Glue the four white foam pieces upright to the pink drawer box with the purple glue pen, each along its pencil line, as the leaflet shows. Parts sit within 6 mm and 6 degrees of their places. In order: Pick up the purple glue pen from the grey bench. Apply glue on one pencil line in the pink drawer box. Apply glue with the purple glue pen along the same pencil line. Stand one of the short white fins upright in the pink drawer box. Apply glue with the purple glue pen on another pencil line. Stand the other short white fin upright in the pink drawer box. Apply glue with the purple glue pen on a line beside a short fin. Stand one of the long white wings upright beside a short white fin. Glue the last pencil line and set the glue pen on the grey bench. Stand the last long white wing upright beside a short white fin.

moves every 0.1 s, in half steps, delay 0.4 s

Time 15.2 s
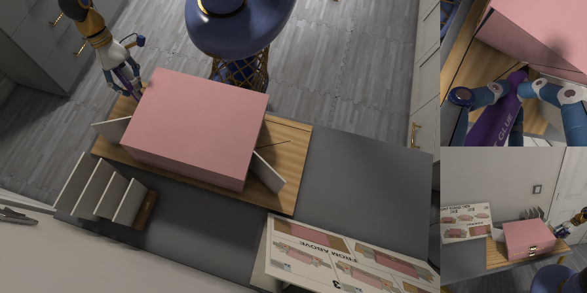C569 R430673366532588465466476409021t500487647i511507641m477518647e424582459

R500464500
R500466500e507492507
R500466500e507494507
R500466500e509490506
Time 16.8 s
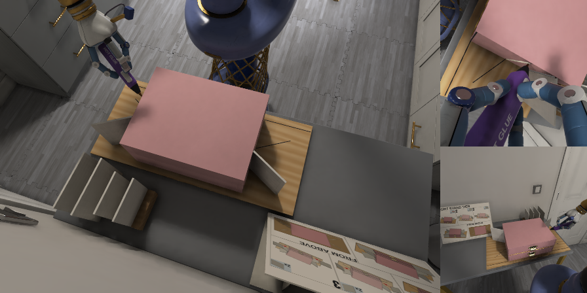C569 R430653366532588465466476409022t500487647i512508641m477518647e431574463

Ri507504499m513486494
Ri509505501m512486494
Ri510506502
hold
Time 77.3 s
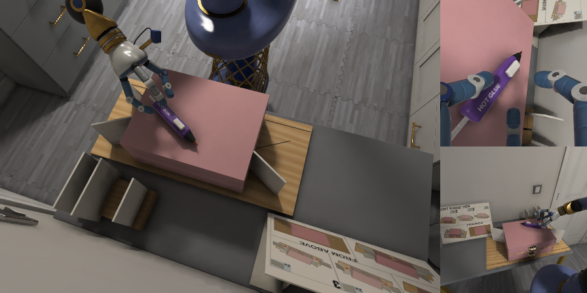C569 R461647335558552437452459423053t500465646i530518647m470517647e433567441

hold
hold
hold
R508514491500498500500
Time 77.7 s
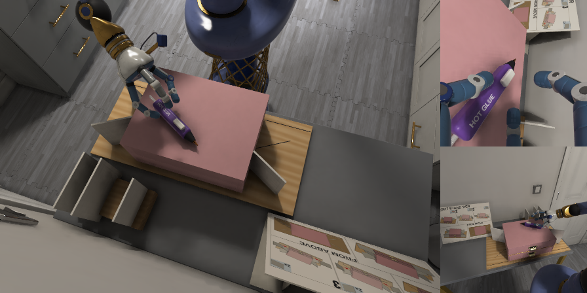C569 R462647335558549435452456424053t500465646i530518647m470517647e430571443

R515528484
R516536481
R515536484
R512532488500500500500
R510526492
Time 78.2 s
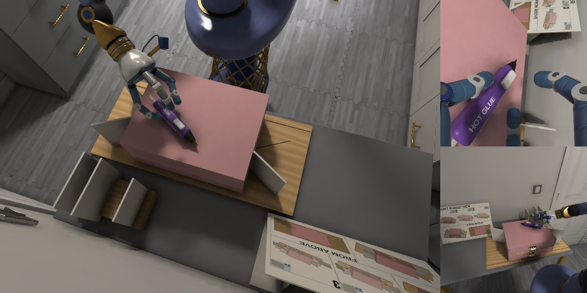C569 R463650333559548435453456424053t500465646i530518647m470517647e428574440

R505514495
hold
hold
hold
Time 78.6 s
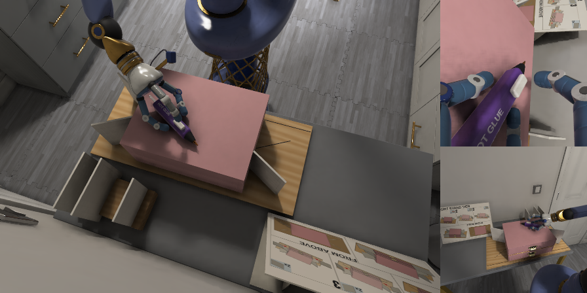C569 R466657330559548436453456424053t500465646i530518647m470517647e424580436

hold
hold
R500498500
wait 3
Rt500509503m506497502
Rt500513500m513493497
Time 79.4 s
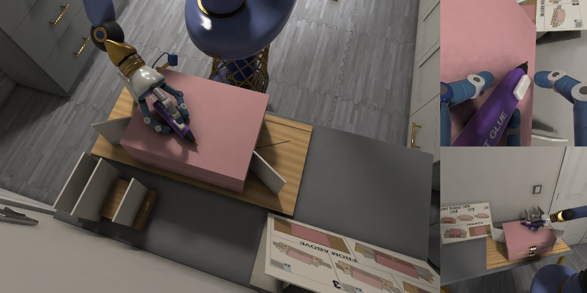C569 R466658330559548436453456424053t500465646i530518647m470517647e424580436

Rt500516497m514492495
Rt500519495m514492495
Rt500517496m513492494
Rt500514496m512490494
Rt500510496m511487493
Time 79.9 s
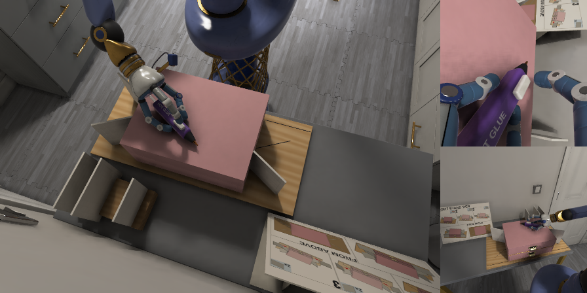C569 R466658330559549436453456424039t500477647i530518647m480512645e424580436

Rm511486493
hold
Rt500510496m510486493
hold
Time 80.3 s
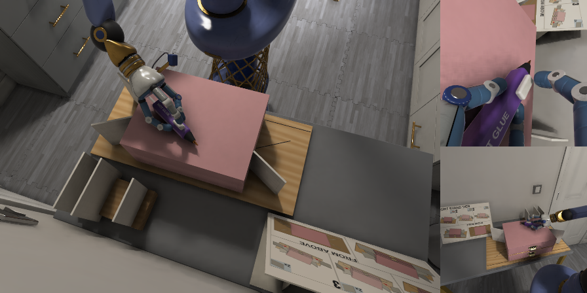C569 R466658330559548436453456424035t500482647i530518647m481516645e424580436

hold
R500478500
R504456501500496500500
R518452503502482502500
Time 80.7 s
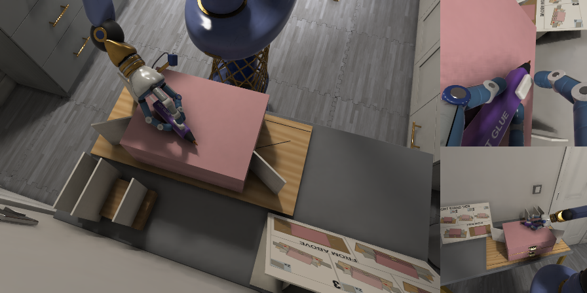C569 R466658330559548436453456424035t500482647i530518647m482515645e424580436

R534456504503464505500
R552470503505446507500
R564484506505436507500
R570492507504430509500
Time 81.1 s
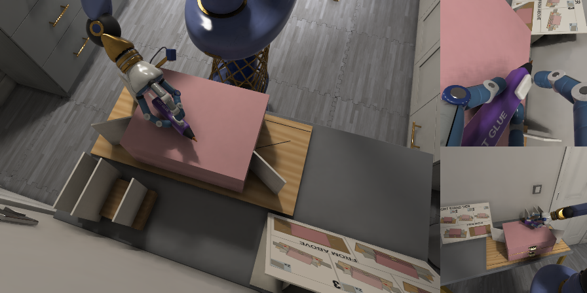C569 R469649330564550442461456419035t500481648i530518647m482515645e428574435

R570494507504428509500
R572496505502430511500
R574496505500430510500
R574498505500428510500
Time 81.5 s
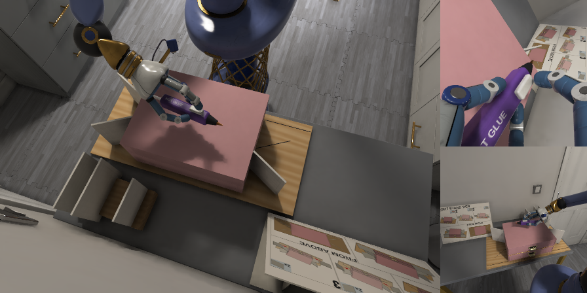C569 R481646332579555473499458409035t500481648i530518647m482515645e433572420

R574500505498428510500
R576502506496430509500
R578502506494430509500
R576504506494430509500
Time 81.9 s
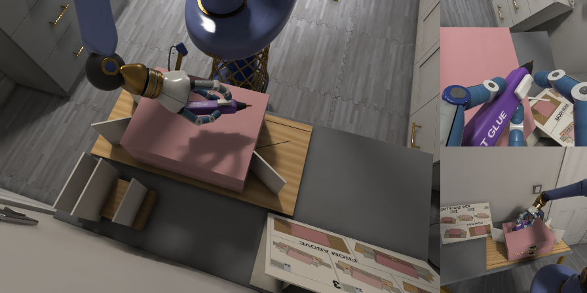C569 R497645335578561516548460422035t500481648i530518647m482515645e440576400

R576506506492430509500
R577508504491430506500
R575512503491430506500
R571516503491430504500
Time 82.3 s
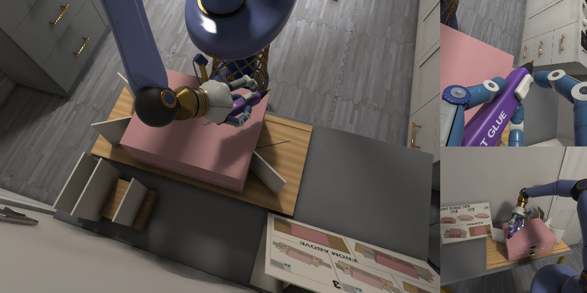C569 R512646337555567550583463458035t500481648i530518647m482515645e455583381

R569520502489430502500
R565524500489430502500
R562526497489430502500
R556526494488430498500
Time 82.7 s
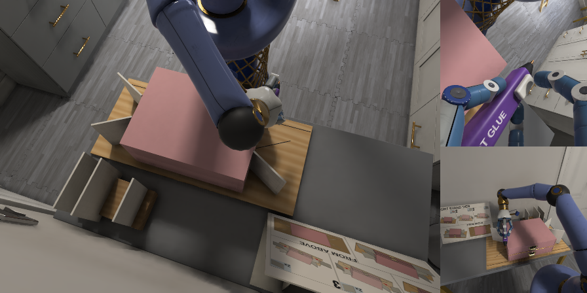C569 R527649338521572566593465508035t500481648i530518647m482515645e477589368

R548528491489430496500e596514499
R541528485489428496500e592504509
R534528480489428496500e577498514
R525528474489430494500e553500512
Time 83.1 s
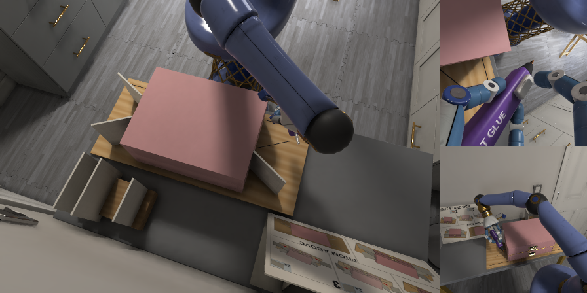C569 R539654337487577562576468556035t500481648i530518647m482515645e499596363

R518528471491430492500
R511530472494428491500
R503530472494428491500
R495532473494432489500
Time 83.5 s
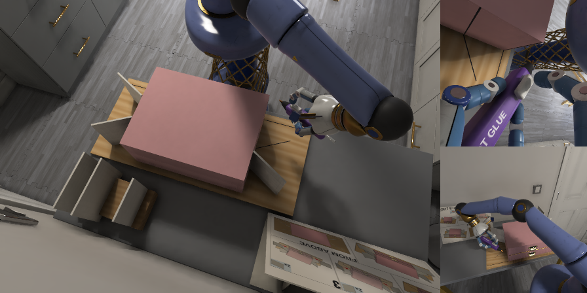C569 R546662332459583539530472591035t500481648i530518647m482515645e515597365

R488534475496440489500
R483540483497452491500
R481544492499468494500
R480540498499484496500
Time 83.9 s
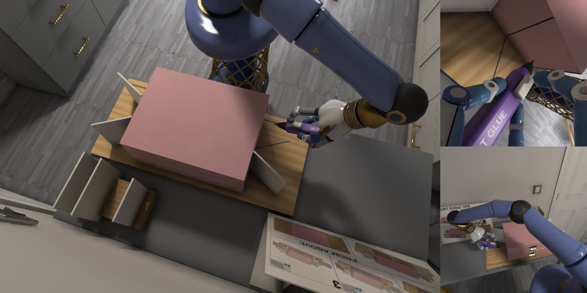C569 R547668326452586516485474595035t500481648i530518647m482515645e516594366

R485530503e479506492
R491516503
R498506502
hold
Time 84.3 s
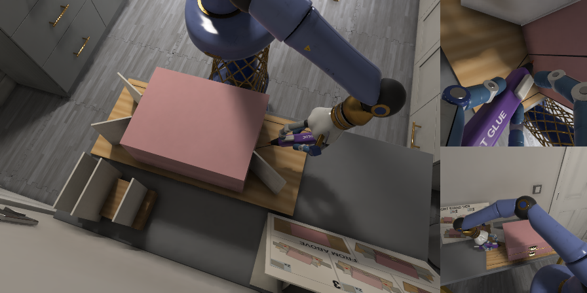C569 R543677323453588503460476589035t500481648i530518647m482515645e511593366

hold
R489502504
R480508509
R478510510
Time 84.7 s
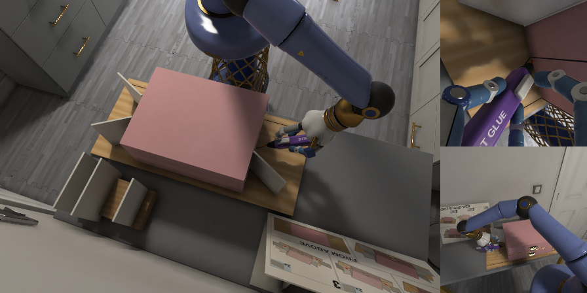C569 R542679323453588502460476589035t500481648i530518647m482515645e509594365

R480510511
hold
hold
R500498500
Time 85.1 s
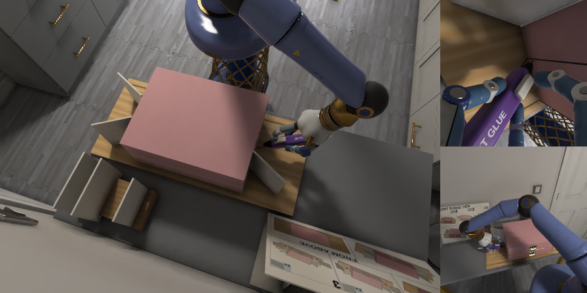C569 R538681325453588502460477589035t500481648i530518647m482515645e506593365

hold
Ri491495500
Ri494496502
Ri487492495
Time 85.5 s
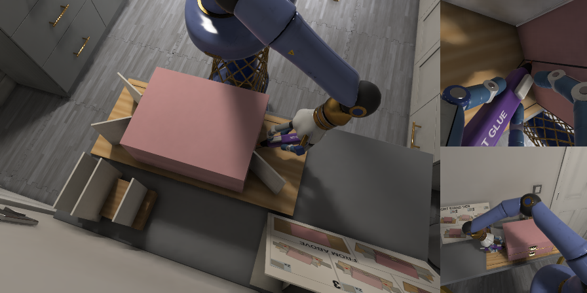C569 R537682326453588502460477589035t500481648i530518647m482515645e505592365

Ri487492495
Ri487492494
Ri487493493
Ri487493493
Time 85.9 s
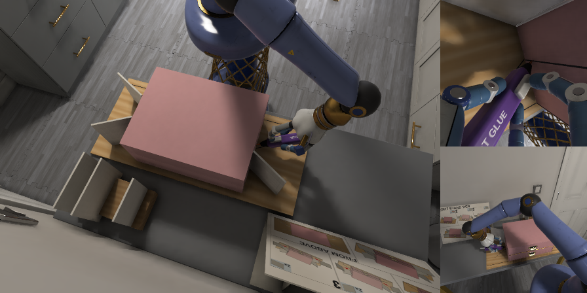C569 R537682326453588502460477589029t500481648i523513647m482515645e505592365

Ri487493492
Ri488493492m512489493
Ri488493492
hold
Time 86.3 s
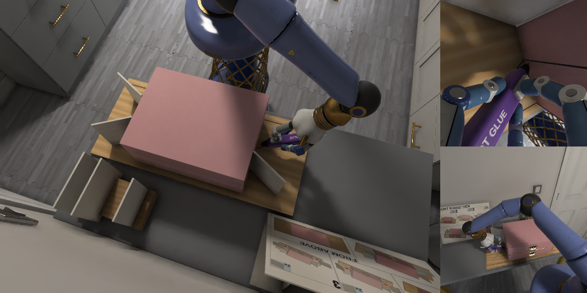C569 R537682326453588502460476589022t500481648i513507642m481514645e505592365

hold
R494488497
R489478494
R491472494
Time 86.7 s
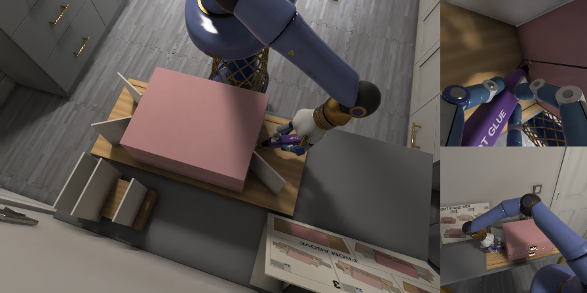C569 R537682326453588502460476589020t500480648i509505639m480513645e505592365

R496468497
R500468500
R500468502
R498468500
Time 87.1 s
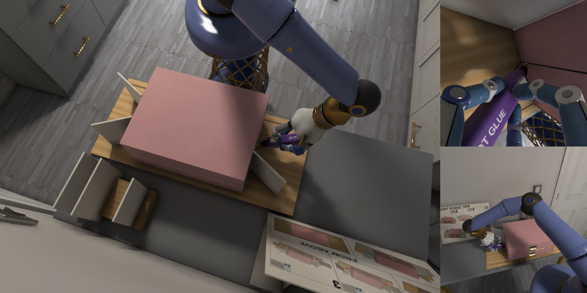C569 R535678325453588502460477589020t500480648i509505639m480513645e504590366

R498468500
R500468500
R500468502
R500468500
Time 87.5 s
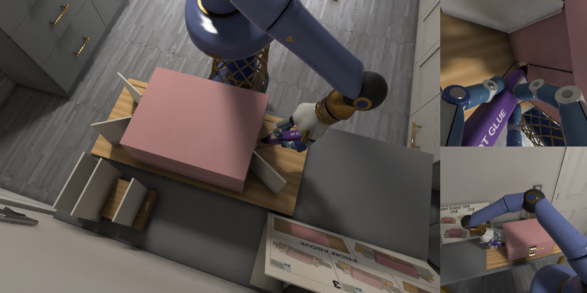C569 R535670325453588502460477589020t500480648i509505639m480513645e503586367

R500468500
R500468500
R500468500
R500468500e495492505
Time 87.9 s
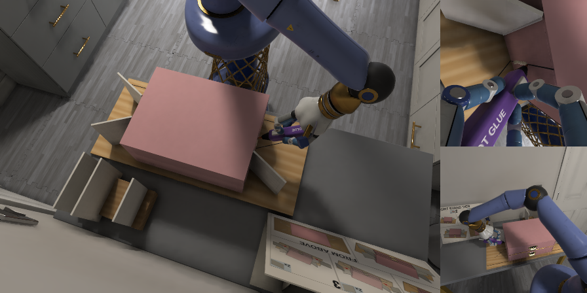C569 R535664325453588502460477589020t500480648i509505639m480513645e503583369

R498468500
R498470500
R500474502
R500484500
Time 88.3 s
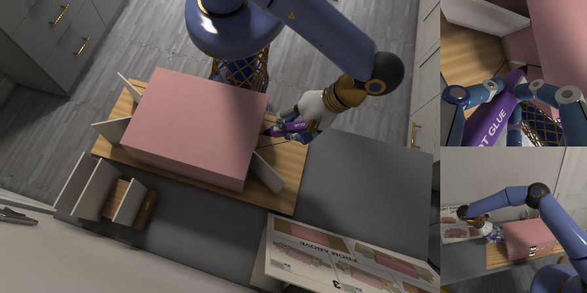C569 R535658325453588502460477589020t500480648i509505639m480513645e502580370

hold
hold
hold
Ri506503500
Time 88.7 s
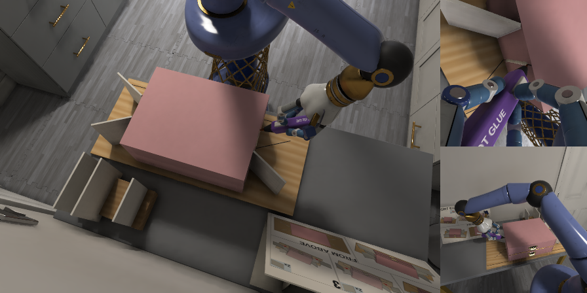C569 R535653325453588502460477589020t500480648i509505639m480513645e502579372

Ri506503499
Ri506503499
Ri506504498
Ri506504498m511488493
Ri507505500m510488494
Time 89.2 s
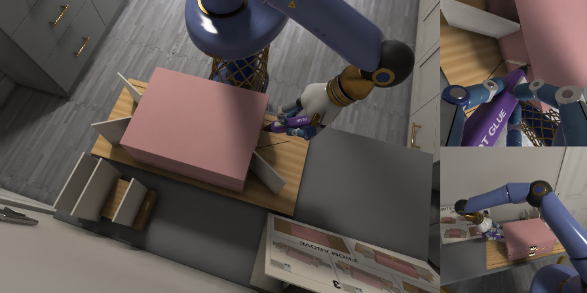C569 R535653325453588502460476589022t500480648i512507639m480513645e502579372

Ri510506502
Ri511506503
hold
hold
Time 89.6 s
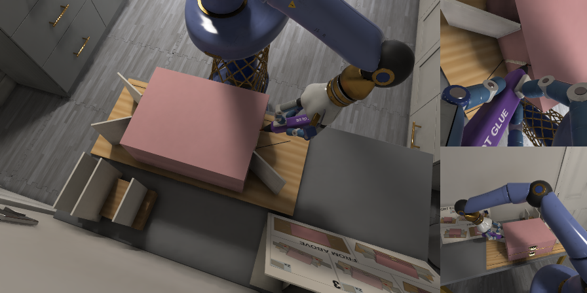C569 R535653324453588502460477589028t500480648i520512637m481514644e502579372

R511480498
R521462496500502502500
R516458501499516504500
R498466510501536506500
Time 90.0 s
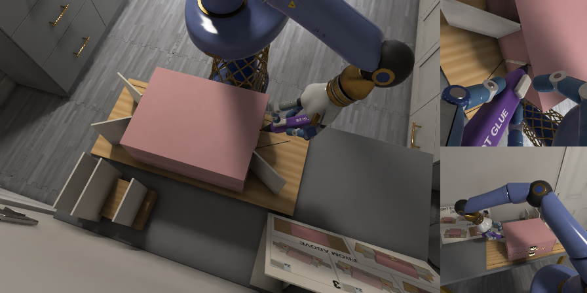C569 R535653324453588502460477589035t500480648i530517640m481514644e502579372

R476480522503556509500
R458492531504572513500e500502500
R445498537506584513500e493496503
R440502540508588514500e476496500
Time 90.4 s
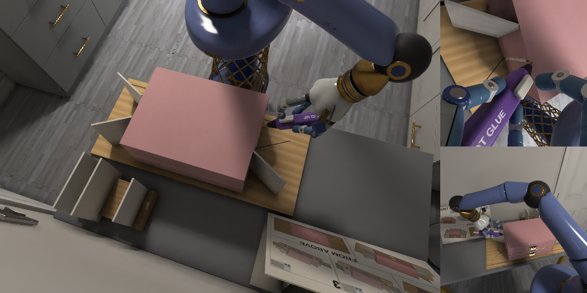C569 R538645325452587509473476593036t500481648i530518640m481514644e507579372

R434506537510590512500e454500496
R433510535513592508500
R432510528515590507500
R431510524515590505500
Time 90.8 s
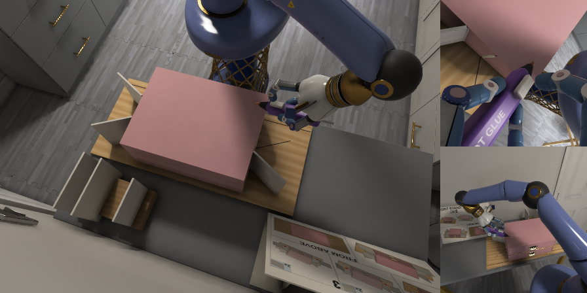C569 R529644332457583535523473593036t500481648i531518640m481514644e504578372

R430510518516592503500
R429508511516592499500
R430506504517592497500
R431506498515592495500
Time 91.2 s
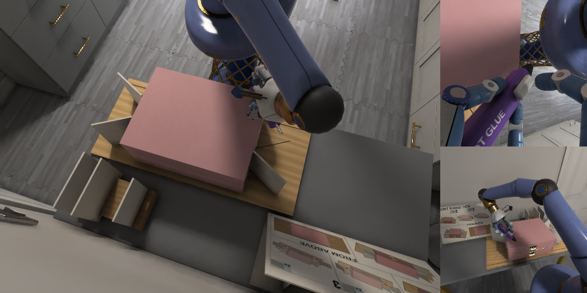C569 R516646340485576563577469556036t500481648i531518640m481514644e489578372

R432502492512592492500e404492546
R433500490510590490500e411486555
R435498488510590488500
R435500486508592487500
